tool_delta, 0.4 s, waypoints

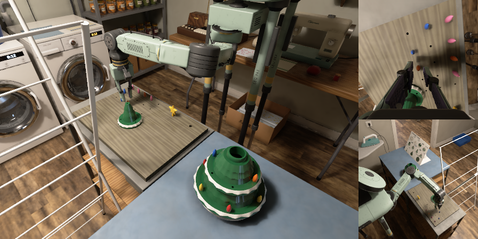R -235 519 805, 0 100 0, 87 1 50, 24. Base. Camera 591, 0 63 77, 100 -1 0

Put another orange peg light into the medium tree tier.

R500500525 B500500500
